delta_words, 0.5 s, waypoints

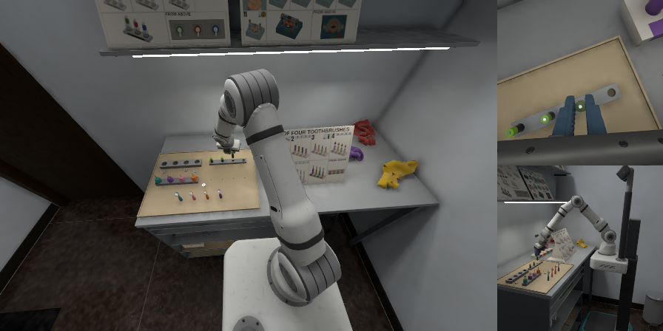R -90 658 644, 9 90 43, 98 0 -21, 13. Base. Camera 759, 0 77 63, 100 0 0

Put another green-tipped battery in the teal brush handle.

R right 52 up 53 away 43 cw 3 close 13
